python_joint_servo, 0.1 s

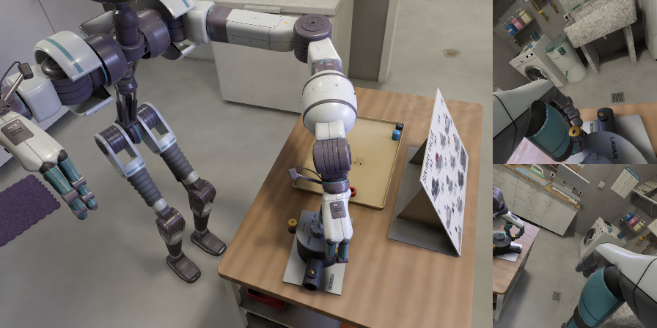R joints 103 94 -42 126 -88 87 -146, 496 -455 1293, 0 0 -100, 100 0 0, 119, tips 21 -14 152, 30 130 154, 6 130 155. L joints 111 23 -99 78 79 -43 16, 858 -64 920, 0 1 -100, -71 71 1, 16, tips 22 -39 153, 34 -75 154, 9 -76 155. Torso joints 465. Base. Camera 1124 -569 1795, -52 49 -69, 76 64 -12
right.servo_j([1.799, 1.644, -0.738, 2.207, -1.535, 1.526, -2.555])
right.gripper.move(0.119)
right.move_thumb(0.021, -0.014, 0.152)
right.move_index(0.030, 0.130, 0.154)
right.move_middle(0.006, 0.130, 0.155)
left.servo_j([1.930, 0.404, -1.729, 1.367, 1.373, -0.756, 0.272])
left.gripper.move(0.016)
left.move_thumb(0.022, -0.039, 0.153)
left.move_index(0.034, -0.075, 0.154)
left.move_middle(0.009, -0.076, 0.155)
torso.move(0.465)
base.move(0.000, 0.000, 0.000)

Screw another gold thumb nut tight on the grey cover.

right.servo_j([1.800, 1.645, -0.738, 2.206, -1.534, 1.526, -2.556])
left.servo_j([1.875, 0.394, -1.635, 1.269, 1.635, -0.797, -0.224])
left.gripper.move(0.002)
left.move_thumb(0.022, -0.050, 0.150)
left.move_index(0.032, -0.070, 0.153)
left.move_middle(0.009, -0.070, 0.153)
